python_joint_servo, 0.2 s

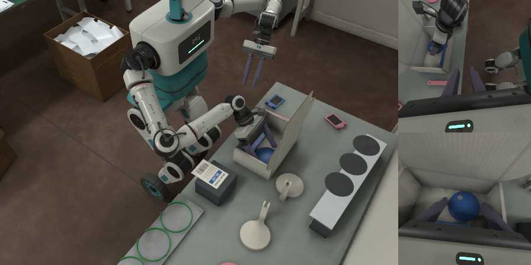R joints 61 29 -76 108 -152 85 73, 563 -90 25, 64 1 -76, 1 -100 0, 108. L joints 71 62 -60 134 -82 70 -8, 353 93 156, 12 -58 -81, -98 -21 0, 31. Torso joints 302. Base. Camera 825 -879 1141, -38 50 -78, 80 60 -1
right.servo_j([1.068, 0.506, -1.323, 1.884, -2.661, 1.484, 1.279])
right.gripper.move(0.108)
left.servo_j([1.244, 1.081, -1.047, 2.344, -1.438, 1.219, -0.136])
left.gripper.move(0.031)
torso.move(0.302)
base.move(0.000, 0.000, 0.000)

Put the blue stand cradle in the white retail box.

right.servo_j([1.093, 0.503, -1.304, 1.907, -2.631, 1.523, 1.273])
right.gripper.move(0.114)
left.servo_j([1.228, 1.098, -1.043, 2.300, -1.402, 1.230, -0.228])
left.gripper.move(0.043)
